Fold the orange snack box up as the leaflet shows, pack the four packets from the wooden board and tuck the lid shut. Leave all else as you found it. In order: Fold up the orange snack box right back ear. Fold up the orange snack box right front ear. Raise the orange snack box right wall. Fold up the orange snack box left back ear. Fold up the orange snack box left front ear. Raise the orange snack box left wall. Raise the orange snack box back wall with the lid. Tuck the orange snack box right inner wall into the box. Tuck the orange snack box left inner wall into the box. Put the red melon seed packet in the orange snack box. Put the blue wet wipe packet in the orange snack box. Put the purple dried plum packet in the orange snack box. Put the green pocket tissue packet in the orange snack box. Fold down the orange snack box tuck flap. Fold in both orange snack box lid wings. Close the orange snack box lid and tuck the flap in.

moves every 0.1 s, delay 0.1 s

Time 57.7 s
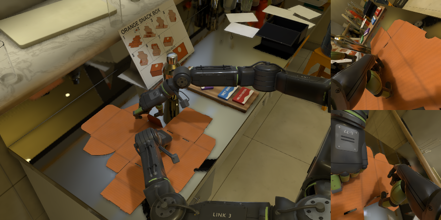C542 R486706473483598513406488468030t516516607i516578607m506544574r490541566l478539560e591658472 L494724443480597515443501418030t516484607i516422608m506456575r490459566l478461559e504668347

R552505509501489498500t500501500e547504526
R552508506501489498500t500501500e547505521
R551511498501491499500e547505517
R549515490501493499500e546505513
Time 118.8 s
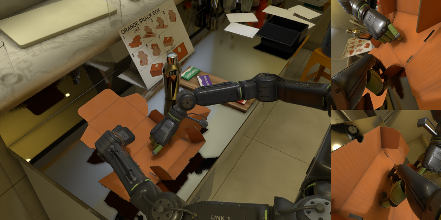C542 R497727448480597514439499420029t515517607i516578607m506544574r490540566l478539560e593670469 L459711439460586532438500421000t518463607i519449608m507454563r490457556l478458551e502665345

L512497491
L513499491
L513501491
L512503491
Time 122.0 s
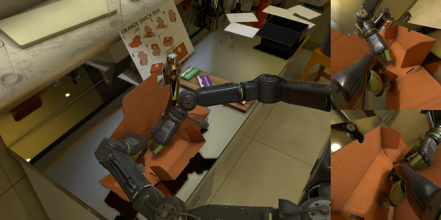C542 R498727448479597514439498421029t513517607i516578608m506544574r490540566l478539560e592670468 L478714430500597523439518423000t516466608i519451608m506454561r490457556l479458551e503667345

R502509501499499499500t504492505i499504504 L498527498
R503505502
R501500502
R499493502499501499500t505494502i500501500
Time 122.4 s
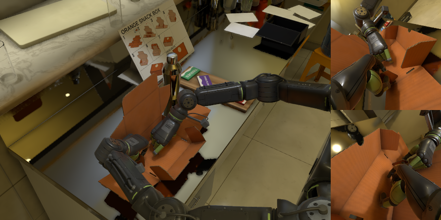C542 R498726447480597514439499420033t514514611i515581612m506544574r490540566l478539560e592669469 L478714430500597523439518423000t516466608i519451608m506454560r490457556l479458551e503667344

R500475505499504500500i500499498
R503457507498507501500t499502498
R506452509497509501500t497504497e514476520
R508455511497511501500t497502501i500504507
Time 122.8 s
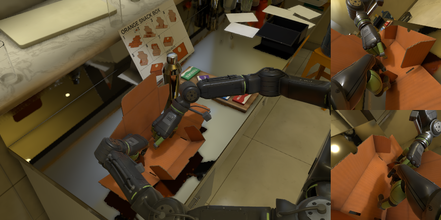C542 R500712449480597514433497425037t517510612i515581611m506544574r490540566l478539560e597662476 L477714430500597523439518423000t516466607i520451608m506454560r490457556l479458551e503667344

R512466514494513500500t499494510i500515515
R517479516491514499500t500481513i501521512
R519491517490515499500t500479508i501515505
R519498517490515500500t500485502i500509499
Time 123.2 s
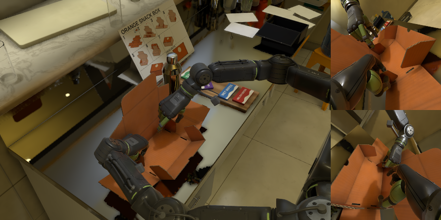C542 R506698454481598510421491439051t516504621i515597625m506544574r490540566l478539560e605658481 L477714430500597523439518423000t516466607i520451608m506454560r490457556l479458551e503667344

R519501517490514500500t500492499i500504499
R519501517490514499500
R519500516489515499500t499498500
R519501516489515499500
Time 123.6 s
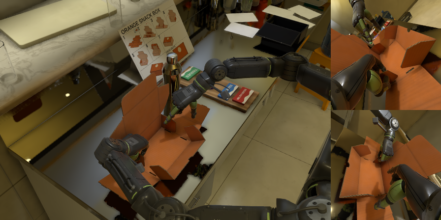C542 R516697460482598499410483460071t516488623i515605624m506544574r490540566l478539560e618659486 L477714430500597523439518423000t516466607i519451608m506454560r490457556l479458551e503667344

R518502516490514499500
R518501516490514499500e530496505
R519501515489514499500
R519501515489514500500
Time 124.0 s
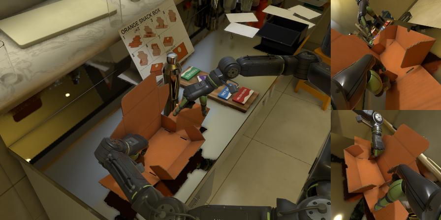C542 R526697466481597488403479484072t515487623i515606624m506544574r490540566l478539560e631659488 L477714430500597522439518423000t516466607i519451608m506454560r490457556l479458551e503667344

R519501516490515500500
R519501516490515499500
R519501516490514499500
R519501516490514499500
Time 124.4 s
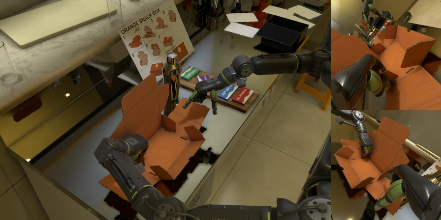C542 R536696472476594477403478510072t515487623i515606624m506544574r490540566l478539560e645658489 L477714430500597522439518423000t516466607i519451608m506454560r490457556l479458551e503667344

R520500516489515499500
R519500515490514499500
R510501509494508500500
hold
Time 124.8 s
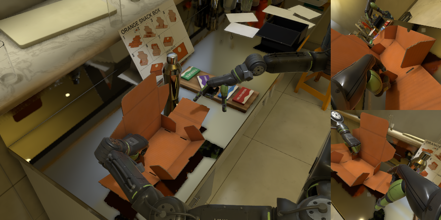C542 R546695478470590469408482534072t515487623i515606624m506544574r490540566l478539560e657655488 L477714430500597522439518423000t516466607i519451608m506454560r490457556l479458551e503667344

R496501501
hold
R497501502
hold
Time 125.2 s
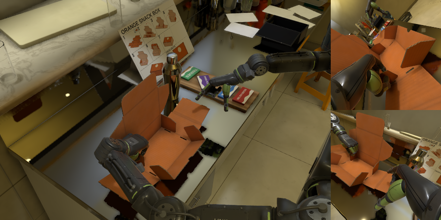C542 R546696478469590468409482537072t515487623i515606624m506544574r490540566l478539560e658655487 L477714430500597523439518423000t516466607i519451608m506454560r490457556l479458551e503667344

hold
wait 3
Ri502500500m500500508
Ri505500500m499510530
Ri507500500m499538547
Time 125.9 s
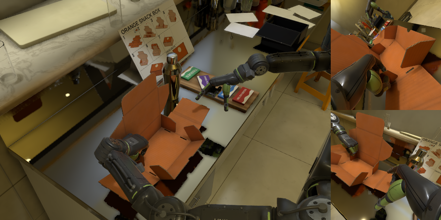C542 R547696479469590468409482536072t515487623i516606624m506543576r490540566l478539560e658655487 L477714430500597522439518423000t516466607i519451608m506454560r490457556l479458551e503667344

Ri506501500m500560540
Rm501546521
Rm501526503
Rm501511499
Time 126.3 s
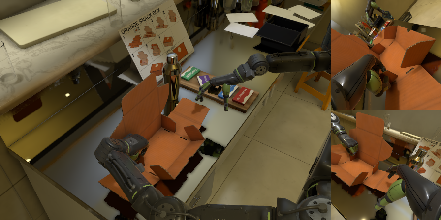C542 R546696479469590468409482536096t515487623i523606624m505595626r490540566l478539560e658655487 L477714430500597523439518423000t516466607i519451608m506454560r490457556l479458551e503667344

Rm500507500
Rm500504500
hold
hold
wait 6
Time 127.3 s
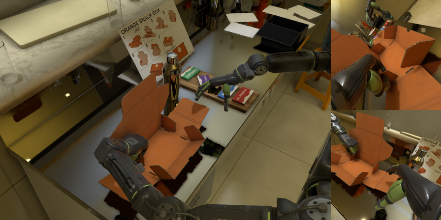C542 R546696479469590468409482536096t515488623i523606624m506606625r490540566l478539560e658655487 L477714430500597523439518423000t516466607i519451608m506454560r490457556l479458551e503667344

hold
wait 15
R501507508496507499500
R505512515492514499500
R507513517491516499500
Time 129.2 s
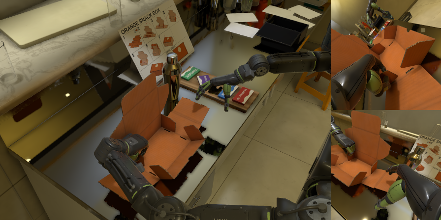C542 R548697481468589467412484544096t515488623i523606624m506606625r490540566l478539560e659655487 L477714430500597523439518423000t516466607i519451608m506454560r490457556l479458551e503667344

R507513517492516499500
R507513517492517498500
R506514516491516499500
R504517512492515499500
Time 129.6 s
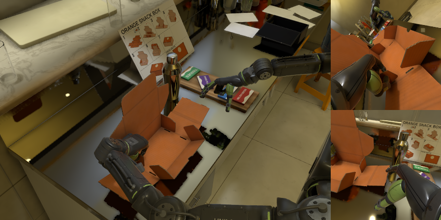C542 R552702488460584465425492566096t515487623i523606624m506606625r490540566l478539560e664655486 L477714430500597522439518423000t516466607i519451608m506454560r490457556l479458551e503667344

R500522506494514497500
R494526496496511497500
R490526489498508498500
R487518482502505501500
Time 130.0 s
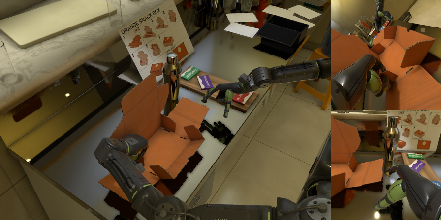C542 R552712488455582466439500579096t515487623i523606624m506606625r490540566l478539560e664658485 L477714430500597522439518423000t516466607i519451608m506454560r490457556l478458551e503667344

R486507478506503504500e494516497
R486499476508504507500
R486496476510506510500i501499501
R486495477511507511500 L500526497
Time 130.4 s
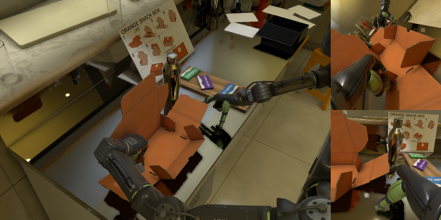C542 R547714479446581477445487582096t515487623i523607624m506606625r490540566l478539560e660667483 L477714430500597522439518423000t516466607i519451608m506454560r490457556l478458551e503667344

R486495478511507512500
R486494478511506513500
R487495476511505513500i500499500
R487496476511504513500e491531480
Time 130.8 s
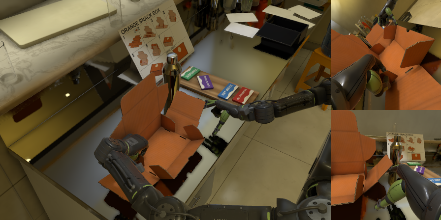C542 R541710467428570498460461583096t515488623i524605624m506606625r490540566l478539560e656685474 L477714430500597522439518423000t516466607i519451608m506454560r490457556l479458551e503667344

R487497476510503512500
R485498476507506508500
R483499478504508503500
R487499487502505501500
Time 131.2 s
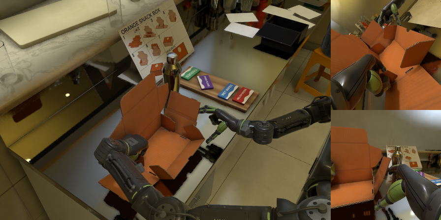C542 R536708458420560510471448581096t515488623i523606624m506606625r490540566l478539560e652695467 L477714430500597523439518423000t516466607i520451608m506454560r490457556l479458551e503667344

R494500497501502500500i501498500
R497502501i500497501
Ri500495502
Ri500492503
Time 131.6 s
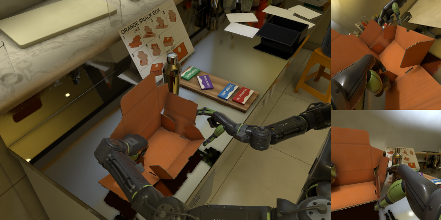C542 R534707456420559514475447581096t515488623i523605624m506606625r490540566l478539560e647700463 L477714430500597522439518423000t516466608i520451608m506454560r490457556l479458551e503667344

Ri500493502
Ri500494501
hold
R496501502i501497501
